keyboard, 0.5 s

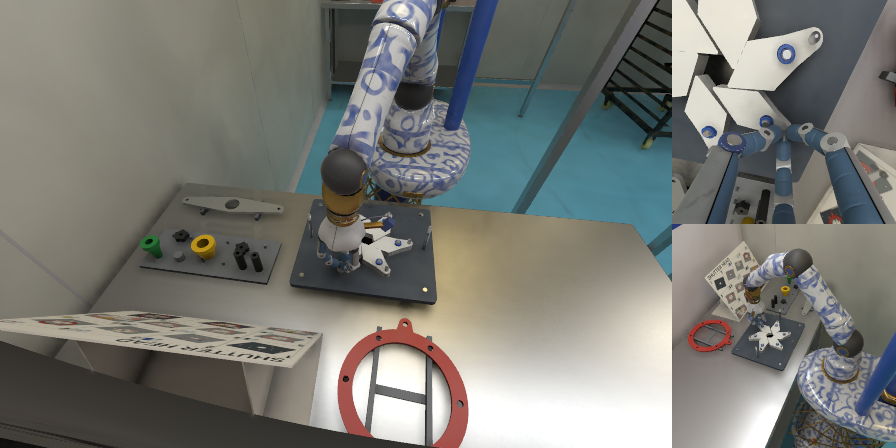R 4 552 401, -2 100 3, -40 2 -91, 6, tips 0 -11 146, 10 6 146, -9 5 147. Base. Camera 620, -1 73 68, 100 1 0

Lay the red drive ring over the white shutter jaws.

> r27 z12 thumb 0 -7 0 index 6 3 1 middle -5 3 1
